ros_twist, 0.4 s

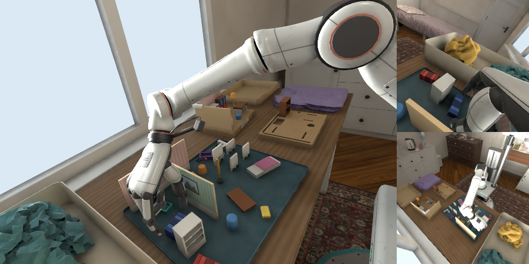R 602 320 50, -21 -1 -98, -6 100 0, 47, tips 21 19 176, 21 113 178, 9 62 105, -14 57 94, -30 56 85. Base. Camera 267 529 486, 60 -65 -47, -78 -61 -14

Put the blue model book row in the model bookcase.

twist: {linear: {x: -0.002, y: 0.001, z: -0.018}, angular: {x: 0.00, y: 0.00, z: 0.00}}
gripper: {position: 0.047}
thumb: {thumb_x: 0.000, thumb_y: 0.000, thumb_z: 0.000}
index: {index_x: 0.000, index_y: 0.000, index_z: 0.000}
middle: {middle_x: 0.000, middle_y: 0.000, middle_z: 0.000}
ring: {ring_x: 0.000, ring_y: 0.000, ring_z: 0.000}
little: {little_x: 0.000, little_y: 0.000, little_z: 0.000}
cmd_vel: {linear: {x: 0.000, y: 0.000}, angular: {z: 0.000}}
